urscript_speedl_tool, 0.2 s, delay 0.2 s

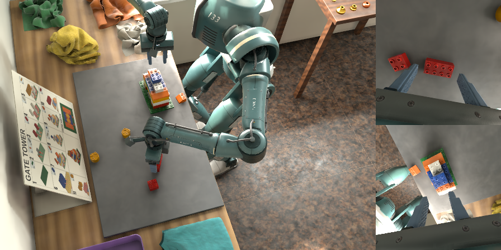R -55 1169 959, 0 100 -1, -99 0 -14, 42. L -48 1315 637, 1 100 0, 17 0 99, 81. Base. Camera 1373, 4 86 51, 100 -5 0

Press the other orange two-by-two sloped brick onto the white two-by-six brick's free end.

speedl(in_tool([0.014, -0.122, 0.158, -0.02, 0.01, 1.46]), a=5) # right
rq_move(159) # right
speedl(in_tool([0.000, 0.000, 0.000, 0.00, 0.00, 0.00]), a=5) # left
rq_move(66) # left
set_base([0.000, 0.000, 0.00])
